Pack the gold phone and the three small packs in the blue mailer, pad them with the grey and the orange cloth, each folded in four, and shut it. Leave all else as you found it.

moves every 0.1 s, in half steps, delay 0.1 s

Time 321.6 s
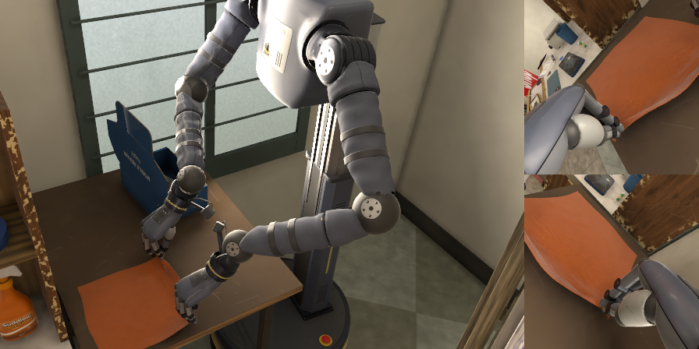C538 R447758494497600501423498436000t514544624i522548625m505550627r488547622l473549609e460687587 L472757449500600497595501531000t514455625i523452625m502452626r487453622l473451610e565671447

R521500513 L519500512
R543502526 L542502524
R563502537 L565504537
R575502544e514522534 L576504546e552484506
R580504548e516522535 L580502548
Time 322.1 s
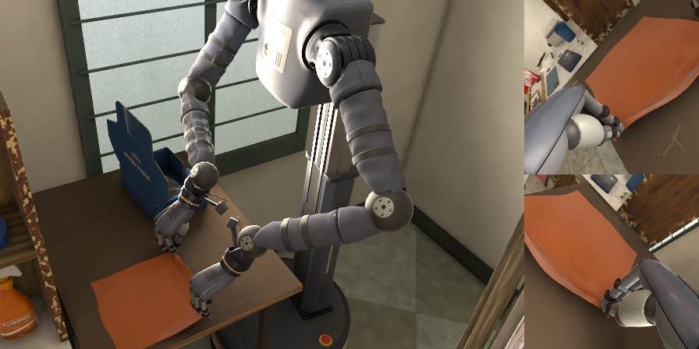C538 R457758500497600501423498436000t514544624i522548625m505550627r488547622l473549609e461690592 L482758455500600497595501531000t514455625i523452625m502452626r487453622l473451610e572670448

R579504545e523522533 L578504547
R579504545e526522532 L576504546
R578504547e528520531 L578504547
R578504547e529520529 L580504548
R580504548e532518526 L580504548
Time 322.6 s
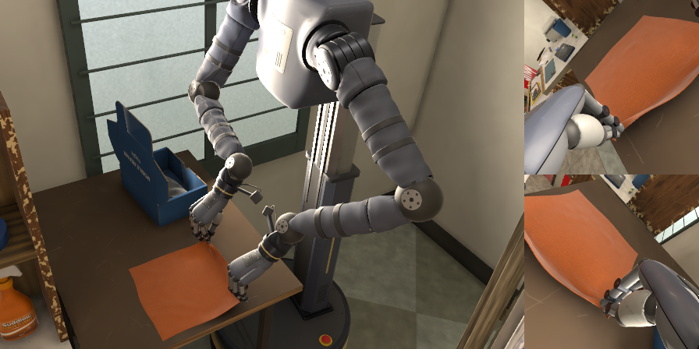C538 R479759513497600501423498436000t514544624i522548625m505550627r488547622l473549609e467696601 L504759468500600496595501531000t514455625i523452625m502452626r487453622l473451610e586665451

R580504548e535518525 L578504547
R578504547e536516523 L578504547
R577504545e537516522 L576506546
R573504543e535514519 L573504543
R559502535 L559504535
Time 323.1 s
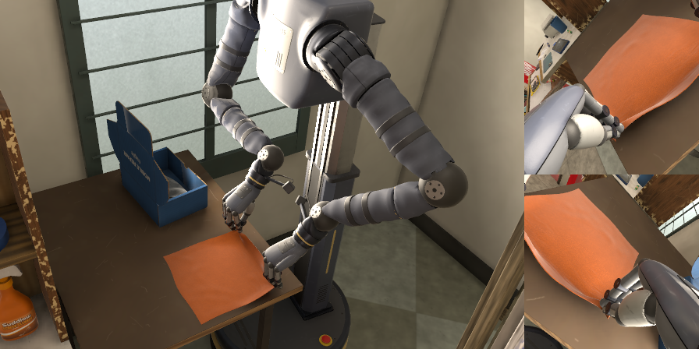C538 R501760525497600501423498436000t514544624i522548625m505550627r488547622l473549609e477700608 L525760481500600497595501531000t514454625i523452625m502452626r487453622l473451610e599659456

R541502526 L541502526
R521502513 L521502513
hold
hold
L500500500
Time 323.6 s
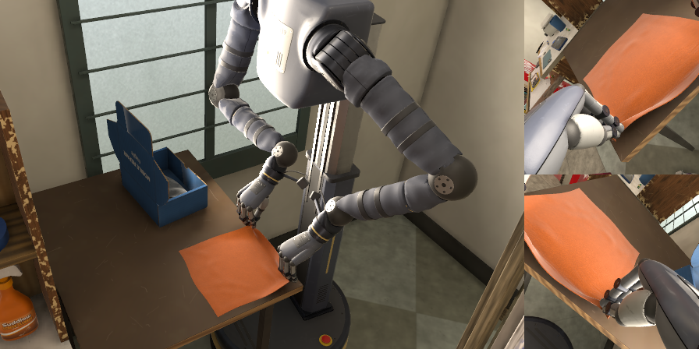C538 R508760530497600501423498436000t514544624i522548625m505550627r488547622l473549609e482702611 L533760485500600496595501531000t514454625i523452625m502452626r487453622l473451610e604657460

hold
hold
hold
hold
R486478492504500495500 L486480492502500494500
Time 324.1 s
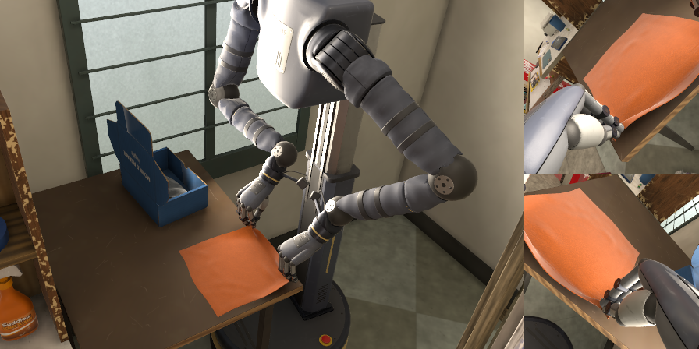C538 R508760530497600501423498436000t514544624i522548625m505550627r488547622l473549609e482702611 L533760485500600496595501531000t514454625i523452625m502452626r487453622l473451610e604657459

R472454484506500490500 L472456484505500489500
R459440479509500484500e463488485 L460440477508500486500
R452436474509500482500e457484478 L452436474509500482500
R444440468512500481500 L444440468511500479500
R436450465513500479500 L437452463514500477500
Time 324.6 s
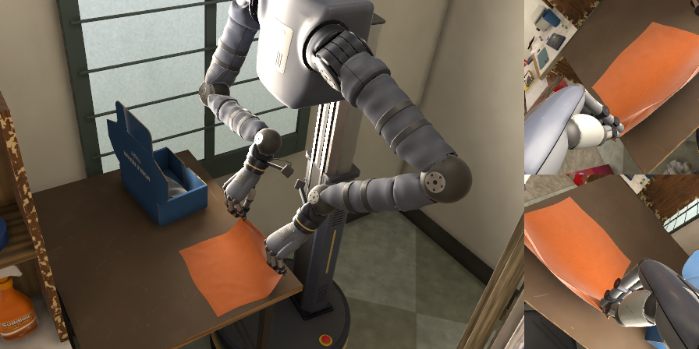C538 R499746525509599508424512436000t514544624i522548625m505550627r488547622l473549609e475700608 L524747480512599503594488531000t514454625i523452625m502452626r487453622l473451610e595650448

R428468460511500479500 L432470461513500479500
R423484455511500479500e460476466 L426486459513500479500
R425502456511500479500e463474463 L424502458513500479500
R426516459510500480500 L426514459512500481500
R433530464509500484500 L435528464509500482500
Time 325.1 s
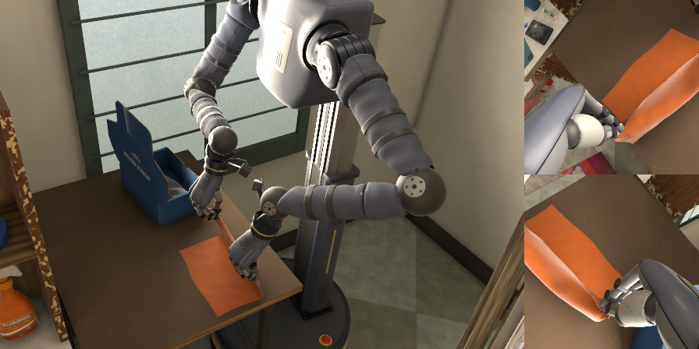C538 R480742514528594519429534439000t514544624i522548625m505550627r488547622l473549609e464694600 L505742469531594514590466528000t514454625i523452625m502452626r487453622l473451610e582653442

R443540470508500486500 L445540471509500484500
R454550475507500488500 L453550477508500486500
R462556478506502490500 L459554479506500490500
R466556482506500490500e497486464 L466554482506500492500
R469552485504500491500e487478464 L472550484503500493500
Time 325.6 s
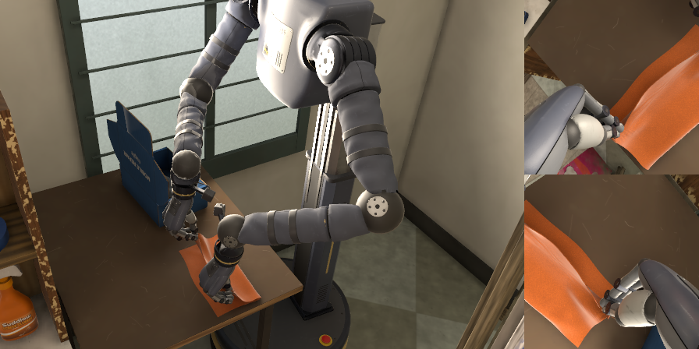C538 R467754506541588526434548442000t514544624i522548625m505550627r488547622l473549609e463690590 L492754462544587521584452524000t513454625i523452625m502452626r487453622l473451610e567670446

R479544489e485478472 L482542491
R489532495e488484482 L491532496501500498500
R497516501e492492492 L496518498500500500500
R502504501e499500497
R500500500 L502500501
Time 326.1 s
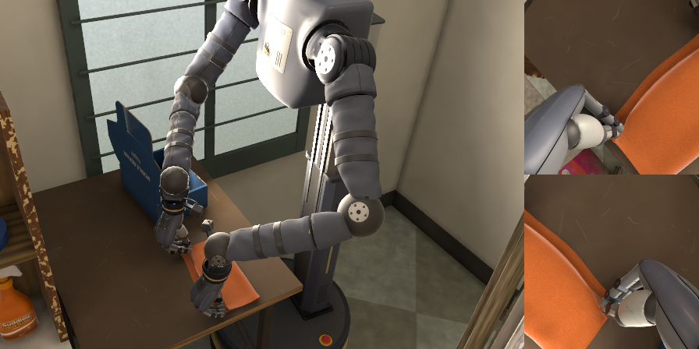C538 R463763505543586528436551443000t514544624i522548625m505550627r488547622l473549609e460685583 L488763460547586523583449523000t513454625i523452625m502452626r487453622l473451610e559676450

hold
hold
Rt505528487i497486494
Rt503518492i498494497m499496496r499505500l498505501 Lt504482492i497508496m502503497r500495500l499495500
Rt502498498i499507500m499508498r500510500l498511501e493494497 L500498500t502504499i499493500m502490499r500489500l498486501
Rt501484500i500517501m499515499r499521502l499516500 Lt501520500i499483501m501484500r500480500l499480500
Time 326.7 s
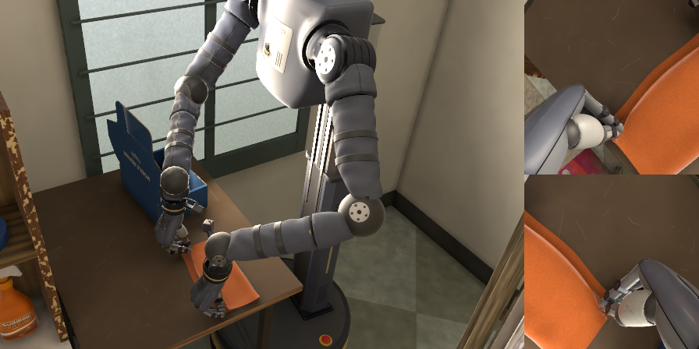C538 R463763504543586527436550443000t514544624i522548625m505551626r487548622l472550610e460685583 L488763460546586522583449524000t514454624i522451625m502451626r487452622l472450610e559676450

Rt502481501i500515501m500514500r500515500 Lt501523500i500485500m501485499r501486500
Rt501486501i499512500m500510500 Lt500518500i499487500m501487500r500490500l501493499
Rm500504500r501502499l501506499 Lt500507500m501493500r500495500l501496499
Rt500499500 Lm500497500
Rl501503500
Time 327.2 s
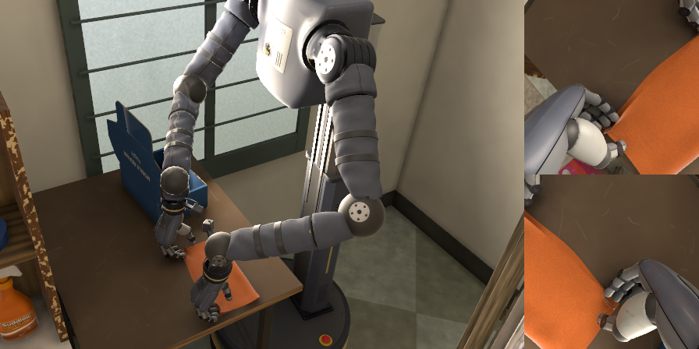C538 R463763504543586527436550443025t515527624i521566625m504567625r487567622l471566610e459685583 L488763460546586522583449524028t515476624i521432626m504432625r488432622l472431609e559676450

hold
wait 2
R500498500
hold
R498498499
R484490491 L500498500
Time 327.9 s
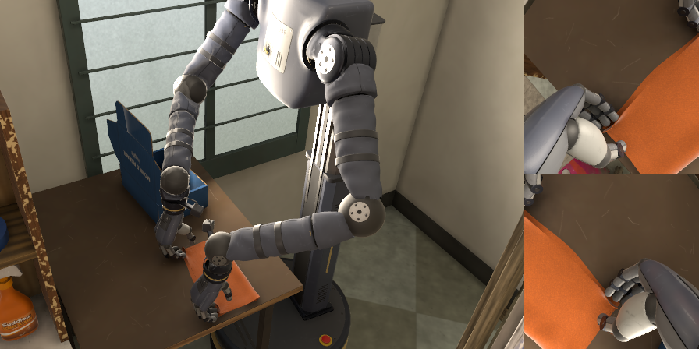C538 R463762504543586527436550443026t515526624i521567625m504568625r488567622l472570609e459685583 L488763460546586522583449524030t515476624i521431626m504431625r487430622l472429609e559676450

R468480483
R465466479
R476458486499500502500 L498500499
R506458502495504513500 L484492491
R537468520490506524500 L469482485
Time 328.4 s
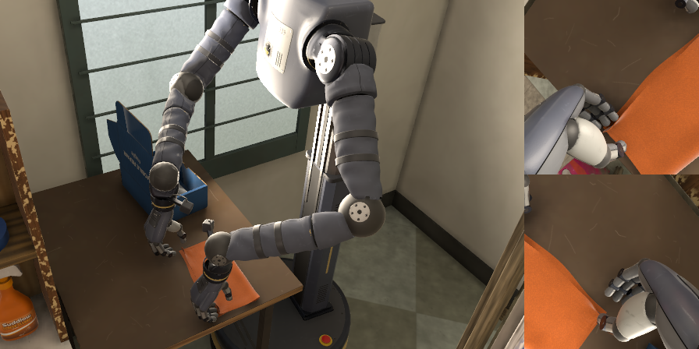C538 R457756501543586527435550442026t515526624i521567625m504568625r488567622l472570609e456681580 L488762460546586522583449524030t515476624i521431626m504431625r487430622l472429609e559676450

R564484535488508530500e499526554 L466468484
R572496545485510531500e510530554 L472460489500502500500
R580502559487508527500e520534558 L481460505500510504500
R583504571489506521500e525534560 L488468525501520509500
R583506582492504518500e528532559 L493482543502528512500
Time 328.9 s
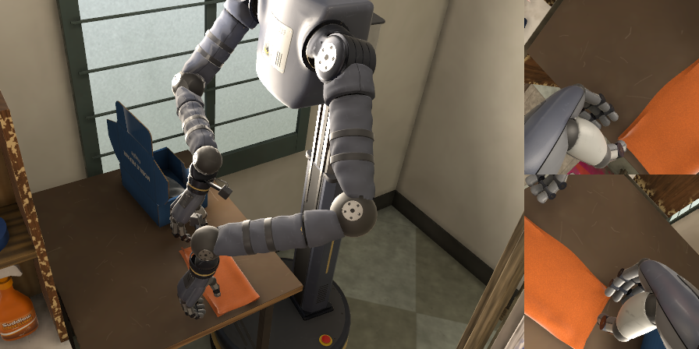C538 R471752510521597514421525443026t515526624i521567625m504568625r488567622l472570609e457688595 L480754457546586521584450521030t515476624i521431626m504431625r487430622l472429609e555675448

R580508585493504517500e531530556 L495496550503532514500
R579508582494504515500e534528553 L494502552503534514500
R579508582495504513500e539524548 L495504550503534514500
R576508579495504513500e540522545 L497504550503532514500
R571508575495504513500e540520538 L497504550503532514500
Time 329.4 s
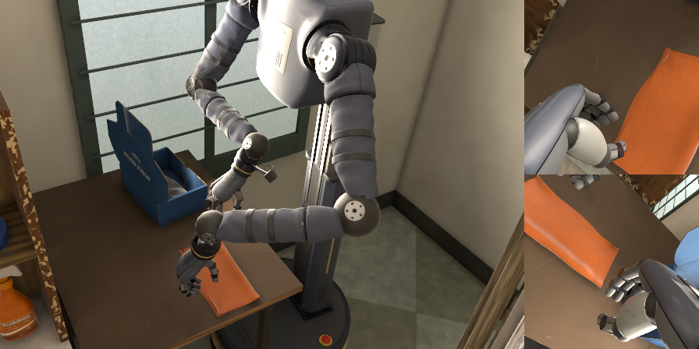C538 R493754532506600506416508446026t515526624i521567625m504568625r488567622l472570609e466696610 L478753470539591510592461494030t515476624i521431626m504431625r487430622l472429609e557675449

R557506560495504511500e534516527 L496504552503532514500
R541504543497502507500 L494504552503534514500
R521502522 L495504550503534514500
L493504549503532514500
R498500499502500501500 L495504548503532514500
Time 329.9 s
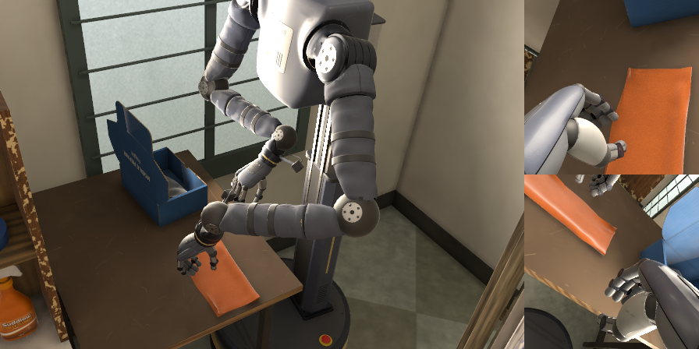C538 R506755546497600502415498448026t515526624i521567625m504568625r488567622l472570609e474699617 L477754483528596501590474464030t515476624i521431626m504431625r487430622l472429609e557677450

L497504549503534514500
R500500500 L497504550503534514500
L495504550503532514500
L495504550503532514500
L495502550503532514500
